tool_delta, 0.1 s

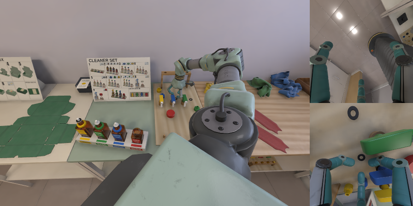R 156 611 638, 0 100 0, -68 0 -73, 35, tips 0 -26 133, 22 13 132, -22 13 132. L -485 310 -246, 0 100 0, 14 0 99, 142, tips 0 82 147, 71 -41 147, -71 -41 147. Base. Head -52 47. Camera 660, 0 74 68, 100 0 0

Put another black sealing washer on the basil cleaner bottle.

R500500511500500500501t500501500i500499500m501500500 L500500500500500500500 B500500500 E501500
